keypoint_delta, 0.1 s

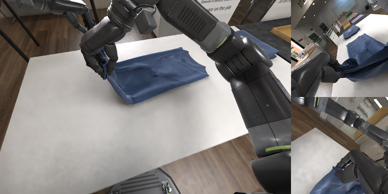R -114 248 257, -8 100 -2, -97 -8 -23, 1, tips 14 34 124, 21 50 126, 5 50 127, -13 48 122, -28 49 110. L -204 248 465, 22 97 14, -82 26 -51, 0, tips 16 -41 125, 22 -54 126, 4 -49 126, -13 -47 122, -28 -49 109. Base. Head -9 46. Camera 449, 2 82 57, 100 -3 0

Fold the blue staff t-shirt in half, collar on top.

R502499501495499500504500502t506543477i497476487m500485492r501500500l500500500 L502499501499500499498500500t505458475i497525487m502512493l500500500 B500500500 E499500
